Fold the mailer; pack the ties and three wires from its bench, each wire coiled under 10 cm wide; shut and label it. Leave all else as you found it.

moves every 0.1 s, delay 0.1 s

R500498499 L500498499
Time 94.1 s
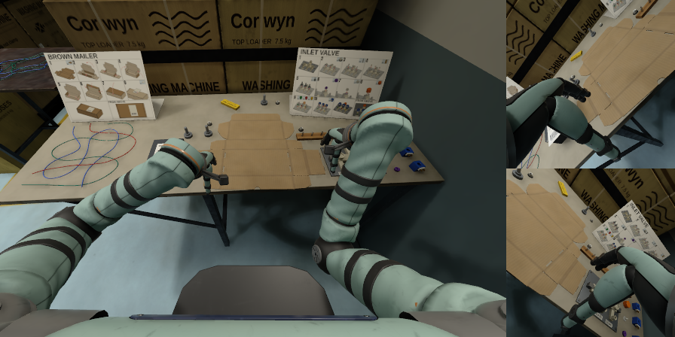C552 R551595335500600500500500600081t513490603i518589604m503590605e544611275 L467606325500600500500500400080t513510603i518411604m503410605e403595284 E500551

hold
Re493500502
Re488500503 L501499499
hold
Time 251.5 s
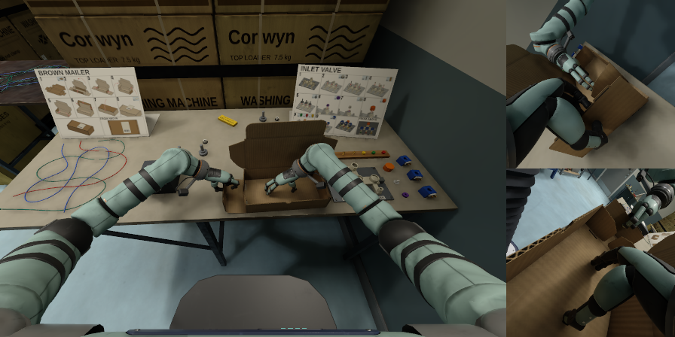C550 R524645343497600501400497491081t514494602i518589604m504590605e582602284 L475636339520598503403521491014t514479591i514443592m505463563e399596281 E500549

Rm499500502 L497501500t502484493i503513493
Lt502484493i503513493m500500497
Lt502486494i501509496m500500497
Lt502485494i500505500
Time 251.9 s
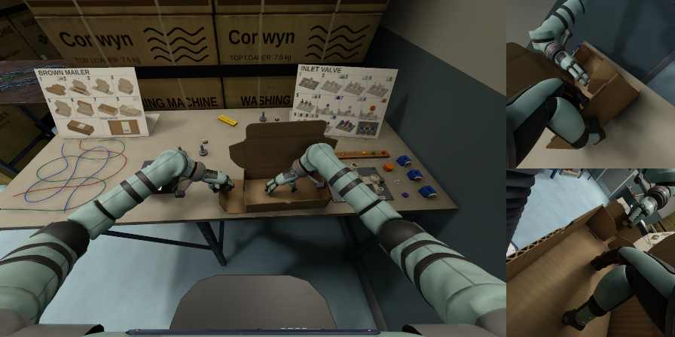C550 R524645343497600501400497491081t514494602i518589604m504590605e582602284 L473637339520598503403520491002t514473589i517455586m505462560e398596280 E500549

Lt502485494i500503501m500500497
Lt502485493i500503500
L504499501500500499500i500504499
Rm499501501 L506493501500500495500m500500498
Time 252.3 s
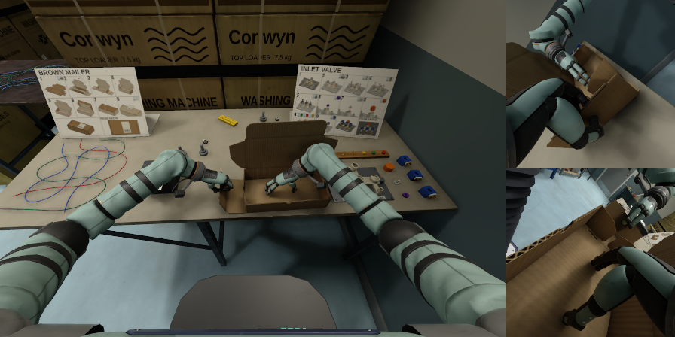C550 R524645343497600501400497491081t513493602i518589604m503589605e582602284 L473637339520598503402520491000t514471590i517459586m505461558e398595280 E500549

L508486501501500492500
L510486501500500497500m500500498
L512489501499500506500t502484491i499503497
L513491501499500510500
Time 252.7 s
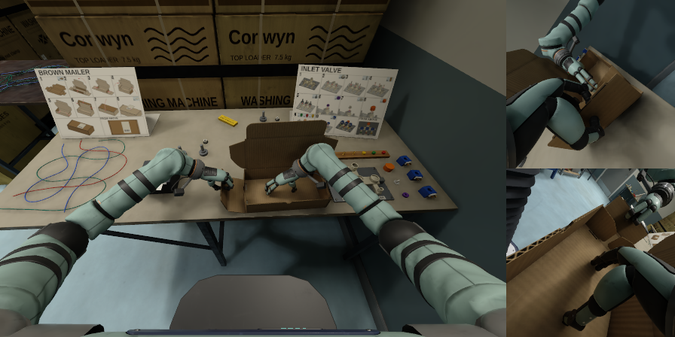C550 R524645343497600501400497491081t513493602i518589604m503589605e582602284 L475633339525597504404525491001t515472590i519459587m505459557e398595281 E500549

Rt500501500m499502501 L513491502499500510500
L509495501499500506500
Rm500502502 L505499501i501504497
Lt502485492
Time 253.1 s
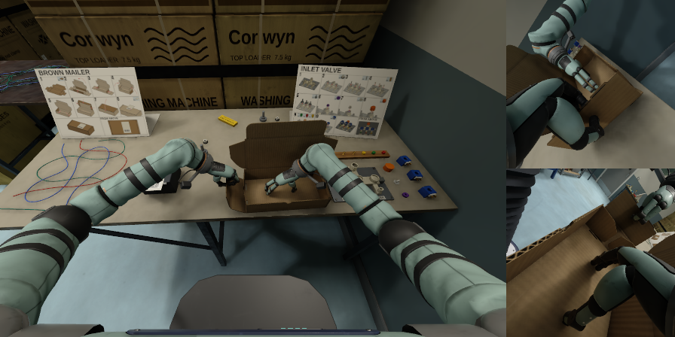C550 R524645343497600501400497491081t513493602i518589604m503590605e582602284 L478629339511599502401512491001t515472589i517459587m505458557e400590287 E500549

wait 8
Rm500502501
hold
L503501501500500500500
L508498501500500504500
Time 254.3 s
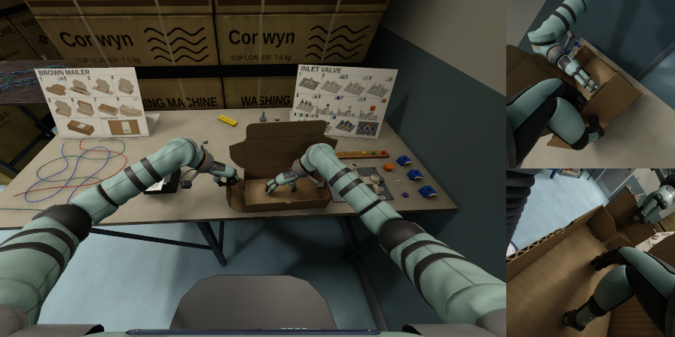C550 R524645343497600502400497491081t513493602i518589604m503590605e582602284 L478629339511599502401511491001t515472589i517459587m505458557e400590287 E500549

L513495501499500508500t502485493
Rt501501500m500503501 L516494502498500510500
L517494502499500511500
L517495502499500511500
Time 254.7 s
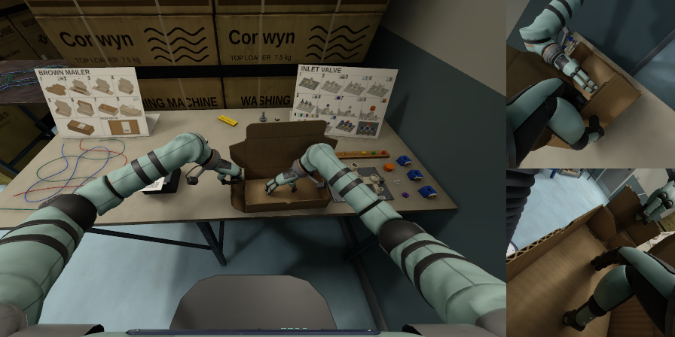C550 R524645343497600502400497491081t513493602i518589604m504590605e582602284 L482627339501600501400501491001t515472590i517459586m505458557e403586293 E500549

L517497502499500510500
L517497502499500510500
L518498502499500510500
L520500502498500512500i501505496
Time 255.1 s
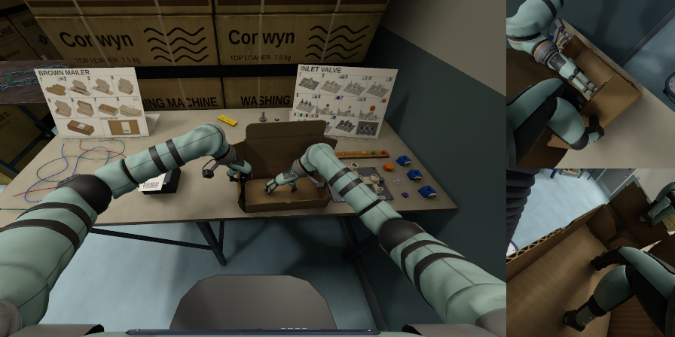C550 R524645343497600502400497491081t513494602i518589604m504590605e582602284 L488624340484599500402484491000t515472590i517459586m505459557e411580301 E500549

Rt501500501 L522502503498499514500
L520503503499499512500
L515503502499500509500
L509502501500500505500i501503497
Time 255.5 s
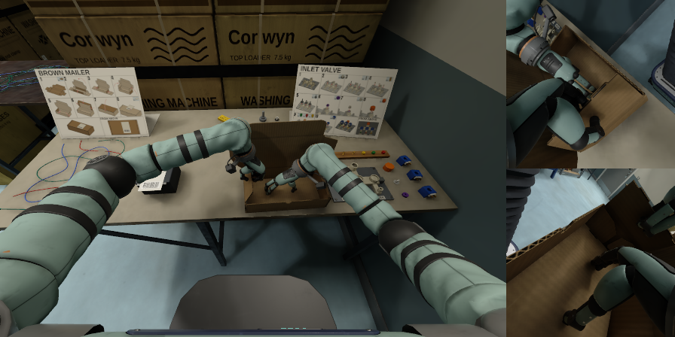C550 R524645343497600502400497491081t513494602i518589604m503590605e581602284 L495625341465594498407465491001t515473591i517460586m505458557e425574308 E500549

Lt501482490i500502498m500501499
hold
Lt501481489
Li500502499
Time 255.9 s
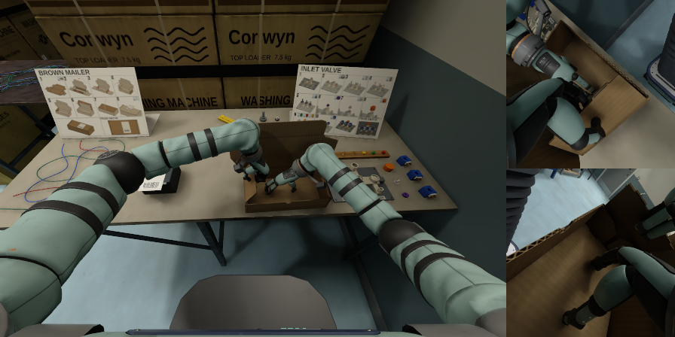C550 R524645343497600502400497491081t514494603i518589604m504590605e582602284 L497625341460592498409460491002t515474592i518460585m505458558e429573309 E500549

Rm499502502
L501499501500500498500t501487493i500501499m500501499
L495497500500500493500t500497499i501500500m500501500
L489496500501500487500t500501500i501499500m500500499
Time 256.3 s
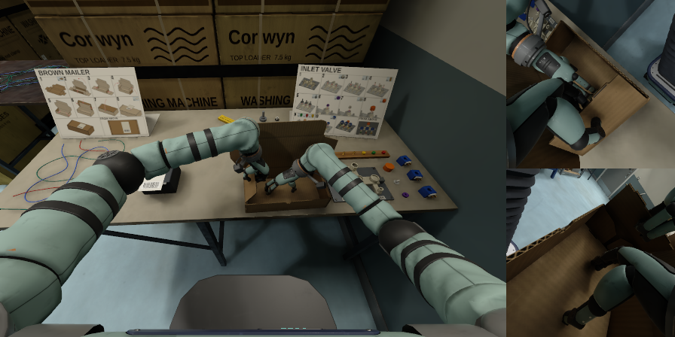C550 R524645343497600502400497491081t514494603i518589604m504590605e582602284 L497625341461592498408461491002t515474592i517460586m505458558e428573309 E500549

Rm499502501 L485496499501500485500t500502500i500499500m500499500
L483497499501500485500t500501500m500499500
L483498499501500485500t500501500i500499500
L483499499501500486500t500503500i501492503m500503502
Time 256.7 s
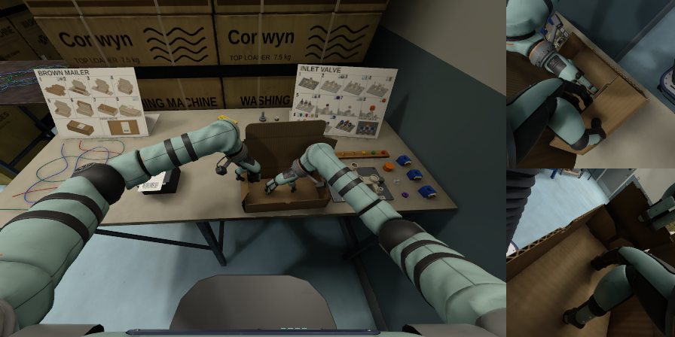C550 R524644343497600501400497491081t514495603i518589604m504590606e581602284 L492624340480598499402480491005t515476592i518459586m505457558e415578303 E500549

Rm499501500 L483500499501501486500t500504500i500492503
L484499500501500485500t500504499m500502501
L485498500501500486500t500503499i499492502m500502501e483517478
L486498499501500487500t499501499i498493503m500502502
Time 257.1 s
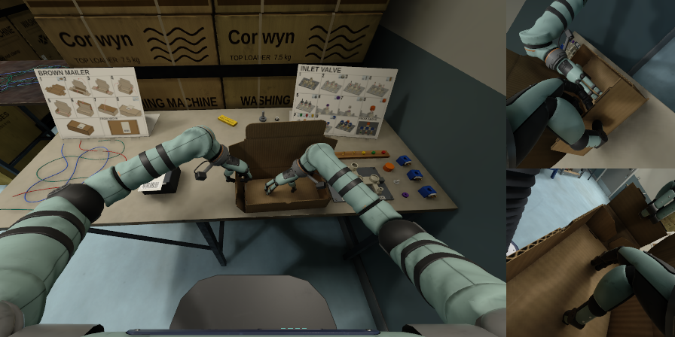C550 R524645343497600501400498491081t514494603i518589604m503590605e581602284 L486623340502600501400502491011t515479592i518452588m505460560e405584295 E500549

L488498499501500488500t500499499i498494502m500502502
L489495499501500488500t499502500i497493502m500502502
L491486499501500489500t499503500i497494501
L493480500500500492500
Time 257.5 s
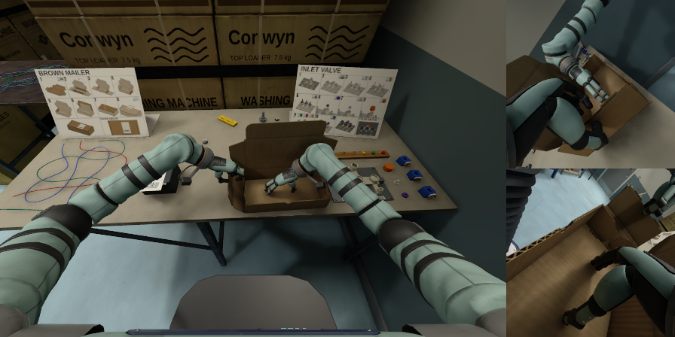C550 R524645343498600501400498491081t514494603i518589604m503590605e581602284 L481622339521598503403522491015t514480591i516444591m505462562e399590286 E500549

Rm499501502 L496482500500501496500t500501500
L499487500t500499500
L500493501
hold
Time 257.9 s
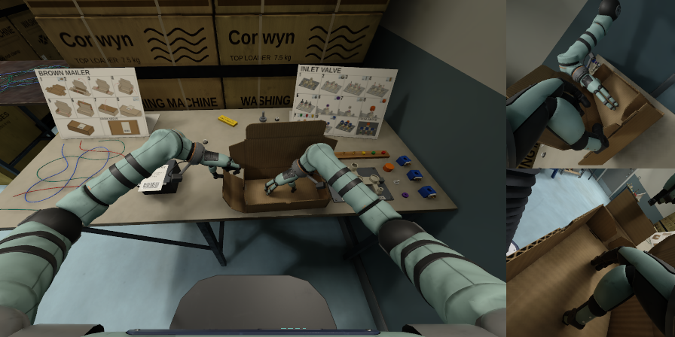C550 R524645343498600501400498491081t514494603i518589604m503590605e581602284 L479615339529596504405529492019t513483591i514440592m505463562e396589285 E500549

hold
L500500500
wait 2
L501500500
hold
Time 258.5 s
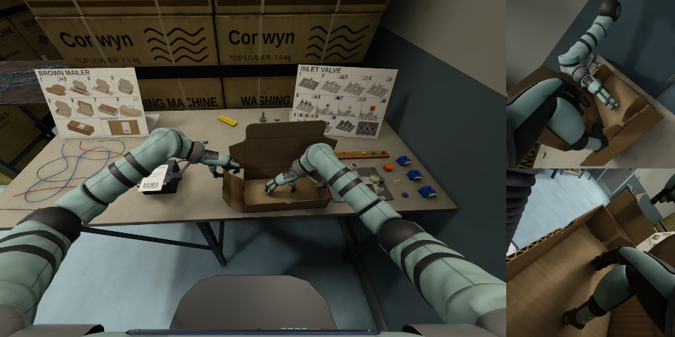C550 R524645343497600501400497491081t514494603i518589604m503590605e581602284 L479614339529596504405529492018t513482591i514440592m505463562e396589285 E500549

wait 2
Rt501500500
Rm499501502 Li500499500
Lt501502504i500495505m500500505
Lt501511511i500486512m499495522
Lt501521513i501477512m498474538
Lt500524508i503480507m498454536
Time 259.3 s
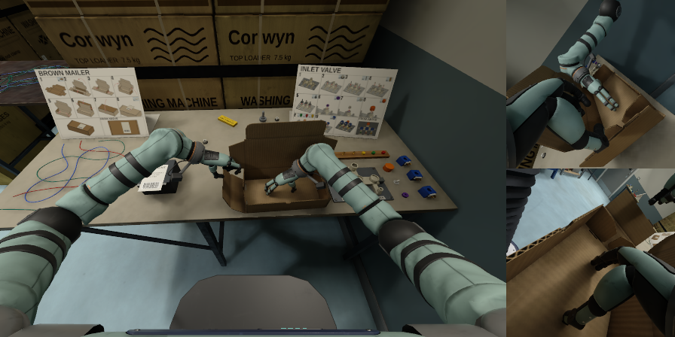C550 R524645343497600501400497491081t514494602i518589604m503590605e581602284 L479614339529596504405529492024t514485595i514434598m505463570e396589285 E500549

Lt499518502i504486501m498458521
Lt498510499m501474506
Lm501485500
hold
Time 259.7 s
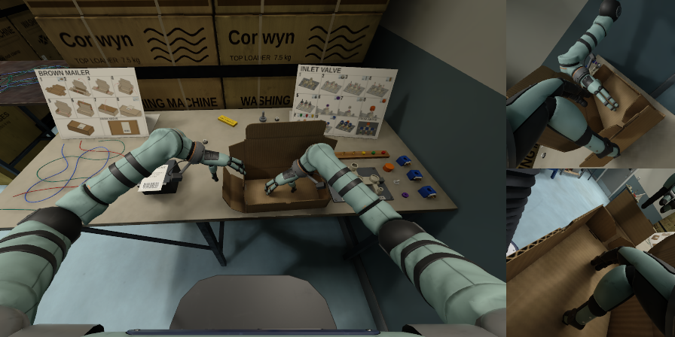C550 R524645343497600501400497491081t514494602i518589604m503590605e581602284 L479614339529596504405529492080t513509603i517411604m502419606e396589285 E500549

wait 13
Rm499501501
hold
hold
L494499500500499497500t500490501i500505501m500505500
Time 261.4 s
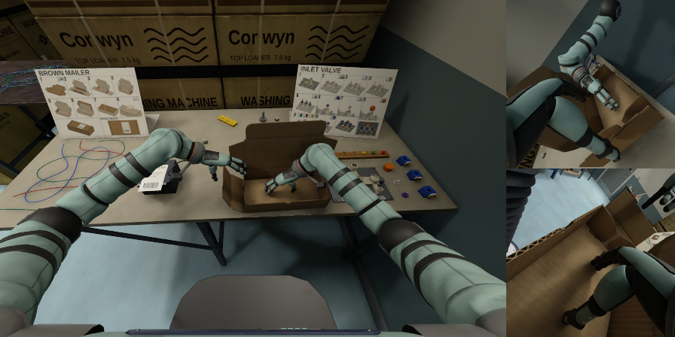C550 R524645343497600501400497491081t514494602i518589604m503590605e581602284 L479614339529596504405529492080t512510603i518411604m503411605e396589285 E500549

L489499500501498494500t500484502i500510501m500510500
L487499500501497493500t500484501i500512501m500512500
L487499499501497492500t500487500i500512500m500512500
L487499499501497493500t500490500i500511500m500512500
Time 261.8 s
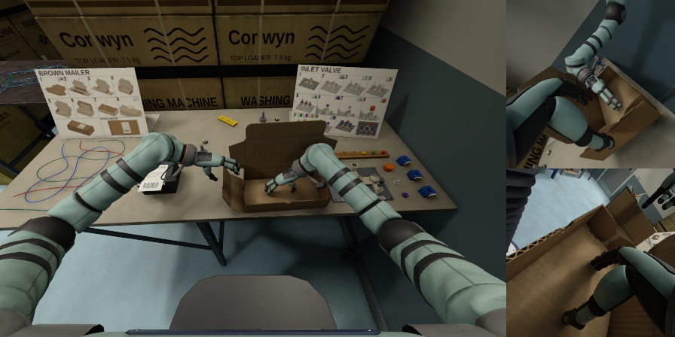C550 R524645343497600501400497491081t514494602i518589604m503590605e581602284 L475614338537593506408537489061t512496605i517422606m503421605e394591281 E500549

L487499500501497493500t500495500i500511500m500512500
Rt502500500 L487500500501498493500t500496500i500501500m500501500
L487500499501498493500t501486498i500506499m500502499
L488500499501497493500t500499500i500501500m500501500
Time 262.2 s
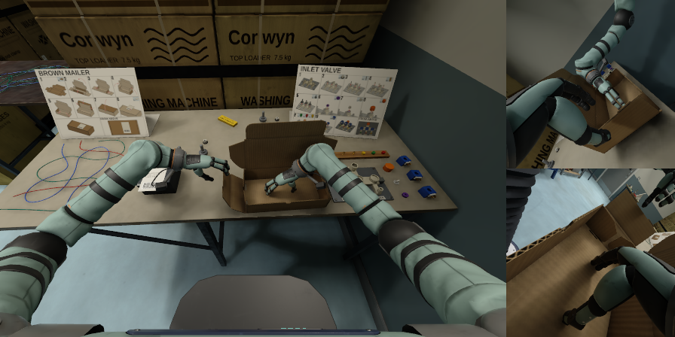C550 R524645343497600501400497491081t514494602i518589604m503590605e581602284 L470614338546588509413547487044t512488604i517431606m503431605e391594274 E500549

L488500500501497493500t501491499i500509499m500507499
L488502500501498493500t500505500i501500500m500503500
L488504499501498493500t500504500i500499500
L491507500501497493500
